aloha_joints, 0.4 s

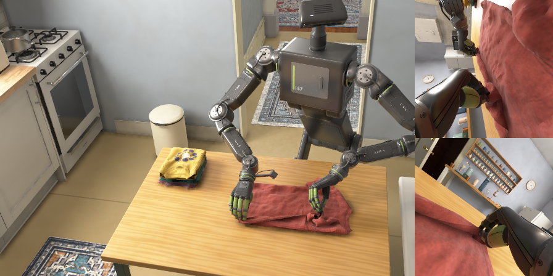R joints 51 25 -83 80 -25 -40 93, 625 -40 28, 57 15 -81, 78 22 59, 0, tips 18 48 121, 22 59 126, 4 54 124, -12 51 122, -27 54 109. L joints 32 59 -64 118 6 -36 3, 483 205 50, 67 25 -70, -41 91 -6, 0, tips 12 -40 125, 21 -49 125, 5 -49 126, -13 -47 122, -27 -49 109. Torso joints 441. Base. Camera 1804 674 1352, -67 -48 -56, -53 84 -9
[0.565, 1.035, -1.124, 2.061, 0.097, -0.631, 0.060, 0.00, 0.012, -0.040, 0.125, 0.021, -0.049, 0.125, 0.005, -0.049, 0.126, -0.013, -0.047, 0.122, -0.027, -0.049, 0.109, 0.884, 0.434, -1.440, 1.392, -0.444, -0.696, 1.626, 0.00, 0.018, 0.048, 0.121, 0.022, 0.059, 0.126, 0.004, 0.054, 0.124, -0.012, 0.051, 0.122, -0.027, 0.054, 0.109, 0.441, 0.000, 0.000, 0.000]

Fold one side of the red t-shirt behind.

[0.553, 1.035, -1.122, 2.064, 0.086, -0.631, 0.067, 0.01, 0.019, -0.072, 0.110, 0.019, -0.034, 0.118, 0.005, -0.039, 0.121, -0.013, -0.048, 0.122, -0.027, -0.049, 0.109, 0.882, 0.435, -1.440, 1.393, -0.446, -0.697, 1.626, 0.00, 0.019, 0.064, 0.112, 0.020, 0.044, 0.119, 0.005, 0.049, 0.122, -0.012, 0.051, 0.122, -0.027, 0.054, 0.109, 0.441, 0.000, 0.000, 0.000]
